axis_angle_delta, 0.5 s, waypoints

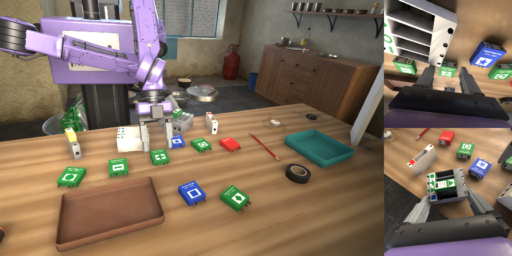R 383 268 40, 43 52 -74, 77 -64 0, 89. L 563 202 33, 37 4 -93, -13 99 0, 58. Camera 1096 146 382, -85 25 -47, 24 97 7

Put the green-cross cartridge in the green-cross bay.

right position: 0.0 0.0 0.0; gripper: 7.8
left position: 0.0 0.0 -1.6; rotation: -0.02 0.08 -1.00 0.5; gripper: 3.0
